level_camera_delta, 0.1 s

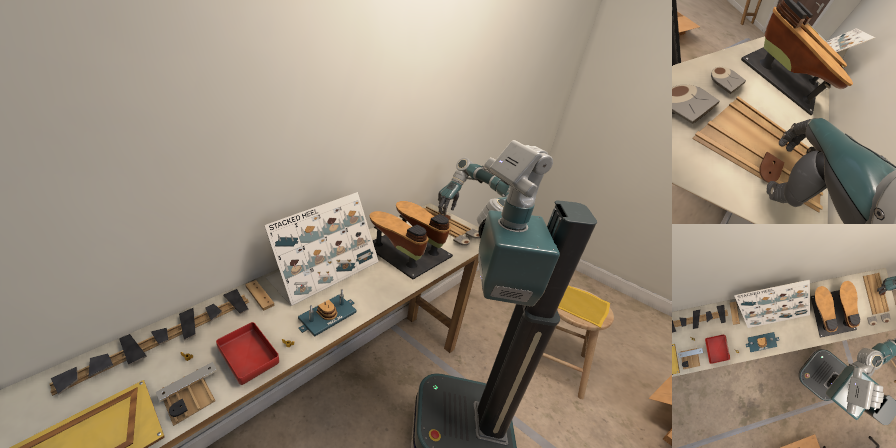R 556 882 1541, 1 100 0, -79 1 -61, 55, tips 15 12 124, 24 81 125, 6 82 126, -10 40 66, -21 39 60. Base. Camera 937, 1 53 85, 100 -1 0

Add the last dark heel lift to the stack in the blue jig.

R498500499500500500499t500500500i500500500m500500500l500500500 B500500500
